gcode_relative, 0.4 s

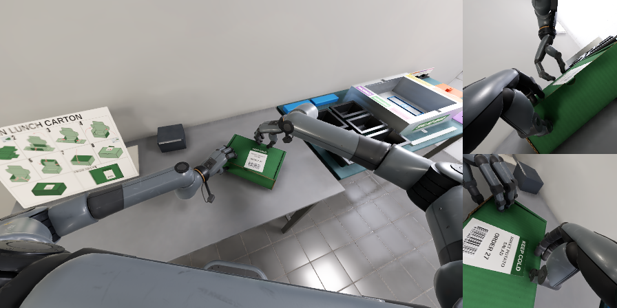R 625 -64 896, 1 0 -100, 48 88 0, 26, tips 17 25 123, 25 67 124, 6 69 124, -15 71 121. L 525 73 869, 58 -37 -72, -61 39 -69, 45, tips 17 -16 124, 26 -77 125, 6 -78 124, -15 -77 121. Base. Head 8 52. Camera 122 10 1445, 61 9 -79, 14 -99 0

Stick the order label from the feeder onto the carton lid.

T1 G91 G1 X-1.0 Y0.1 Z8.1 A-0.1 B0.0 C0.2 S53.2
T1 M100 (thumb) -0.1 -18.5 0.8
T1 M100 (index) 1.6 16.2 0.7
T1 M100 (middle) 0.0 14.3 1.3
T1 M100 (ring) -0.6 10.8 0.0
T2 G91 G1 X0.4 Y-0.1 Z-0.9 A0.0 B0.0 C0.0 S43.0
T2 M100 (thumb) 0.1 -1.3 0.0
M100 (base) 0.1 0.0 0.0
